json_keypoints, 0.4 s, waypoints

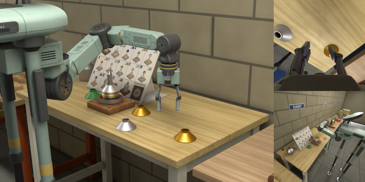R 595 -223 107, 0 1 -100, 71 -70 -1, 58. Base. Camera -404 -1318 645, 58 75 -31, 79 -62 -3
{"arm": {"points": [595.8, -224.1, 227.4, 567.7, -195.7, 107.7, 622.9, -250.5, 107.1]}, "base": [0.0, 0.0, 0.000]}

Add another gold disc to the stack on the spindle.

{"arm": {"points": [597.4, -314.8, 192.6, 569.9, -287.2, 72.6, 625.1, -342.0, 72.6]}}
